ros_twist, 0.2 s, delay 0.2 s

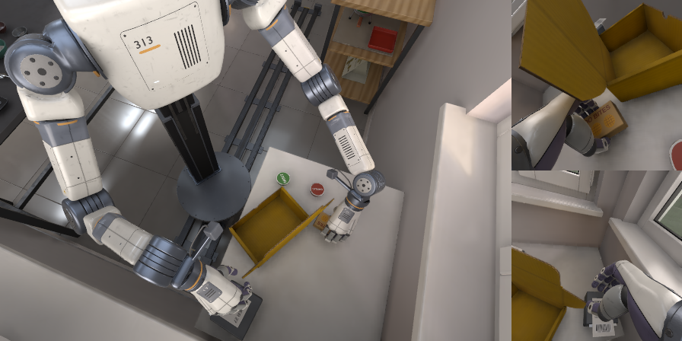R 576 -137 258, -3 35 -94, 100 8 0, 26, tips 15 26 124, 21 67 125, 4 68 125, -13 68 122, -28 70 109. L 597 204 38, 0 0 -100, -38 93 0, 51, tips 16 -13 124, 21 -79 125, 4 -80 125, -13 -79 121, -28 -76 109. Base. Camera 609 -113 923, -33 23 -91, 57 82 0

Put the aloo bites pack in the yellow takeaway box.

right_twist: {linear: {x: 0.000, y: 0.000, z: 0.000}, angular: {x: 0.00, y: 0.00, z: 0.00}}
right_gripper: {position: 0.026}
right_thumb: {thumb_x: 0.000, thumb_y: 0.000, thumb_z: 0.000}
right_index: {index_x: 0.000, index_y: 0.000, index_z: 0.000}
right_middle: {middle_x: 0.000, middle_y: 0.000, middle_z: 0.000}
right_ring: {ring_x: 0.000, ring_y: 0.000, ring_z: 0.000}
right_little: {little_x: 0.000, little_y: 0.000, little_z: 0.000}
left_twist: {linear: {x: -0.125, y: 0.144, z: 0.104}, angular: {x: 0.01, y: 0.09, z: 0.16}}
left_gripper: {position: 0.037}
left_thumb: {thumb_x: 0.000, thumb_y: 0.000, thumb_z: 0.000}
left_index: {index_x: 0.000, index_y: 0.000, index_z: 0.000}
left_middle: {middle_x: 0.000, middle_y: 0.000, middle_z: 0.000}
left_ring: {ring_x: 0.000, ring_y: 0.000, ring_z: 0.000}
left_little: {little_x: 0.000, little_y: 0.000, little_z: 0.000}
cmd_vel: {linear: {x: 0.000, y: 0.000}, angular: {z: 0.00}}
